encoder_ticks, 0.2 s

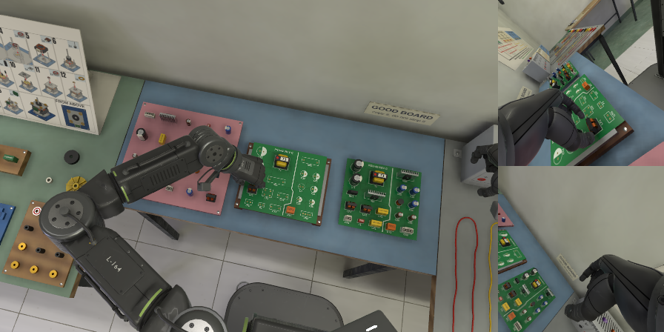R joints 153 59 -121 121 103 -69 44, 439 -200 357, 0 0 -100, 97 26 0, 29, tips 13 10 104, 12 68 105, 6 37 63, -8 34 56, -18 32 50. L joints 80 68 -93 113 111 -55 -54, 418 203 68, 0 1 -100, -2 100 1, 16, tips 13 -19 104, 13 -59 105, 6 -38 53, -8 -35 47, -19 -35 43. Torso joints 668. Base. Camera 152 146 1009, 31 7 -95, 22 -98 0
3787,2720,671,3426,3216,1261,2548,29,13,10,104,12,68,105,6,37,63,-8,34,56,-18,32,50,2955,2823,987,3339,3306,1420,1428,16,13,-19,104,13,-59,105,6,-38,53,-8,-35,47,-19,-35,43,668,0,0,2048

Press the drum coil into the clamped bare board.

3786,2720,671,3427,3215,1261,2549,30,13,10,104,12,68,105,6,37,62,-8,34,55,-18,33,50,2947,2882,1014,3273,3384,1353,1294,8,13,-24,104,13,-56,104,6,-36,62,-8,-34,55,-18,-33,50,668,0,0,2048
